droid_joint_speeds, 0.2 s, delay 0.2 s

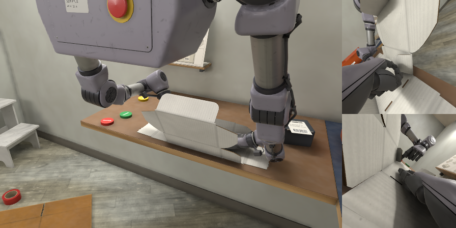R joints 27 6 17 -110 73 46, 449 -106 774, 1 36 -93, 1 93 36, 29, tips 56 104 75, 30 143 97, 5 153 102, -20 145 97, -45 123 84. L joints 15 5 67 -140 97 68, 420 124 858, 0 0 -100, 34 94 0, 0, tips 33 -78 95, 26 -109 122, 5 -40 64, -11 -38 59, -27 -36 54. Torso joints 587. Base. Camera -383 -290 1350, 81 42 -42, 46 -89 2

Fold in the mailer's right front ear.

[0.02, 0.00, -0.03, 0.00, 0.00, -0.01, 0.85, 0.000, 0.000, 0.000, 0.000, 0.000, 0.000, 0.000, 0.000, 0.000, 0.000, 0.000, 0.000, 0.000, 0.000, 0.000, 0.11, 0.38, -0.23, 0.58, -0.09, 0.13, 1.00, 0.000, 0.000, 0.000, 0.000, 0.000, 0.000, 0.000, 0.000, 0.000, 0.000, 0.000, 0.000, 0.000, 0.000, 0.000, 0.000, 0.000, 0.000, 0.00]
